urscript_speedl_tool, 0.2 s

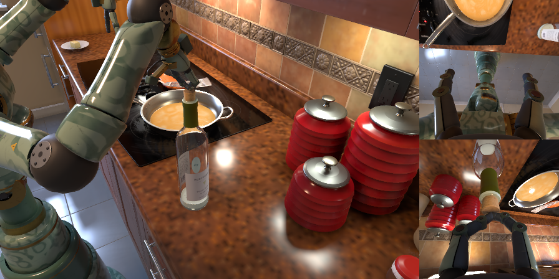R -36 264 532, 30 89 34, -75 0 66, 0, tips 0 1 92, 0 5 93. L -237 230 753, 0 100 0, 51 0 -86, 83, tips 0 50 96, 0 -49 97. Camera 586, 1 59 81, 100 -1 0

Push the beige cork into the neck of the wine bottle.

speedl(in_tool([-0.021, -0.006, -0.036, 0.00, 0.00, 0.00]), a=5) # right
rq_move(255) # right
set_thumb([0.000, -0.077, 0.084]) # right
set_index([0.000, 0.095, 0.127]) # right
speedl(in_tool([0.005, 0.005, 0.001, 0.00, 0.00, 0.00]), a=5) # left
rq_move(0) # left
set_thumb([0.000, 0.000, 0.000]) # left
set_index([0.000, 0.000, 0.000]) # left
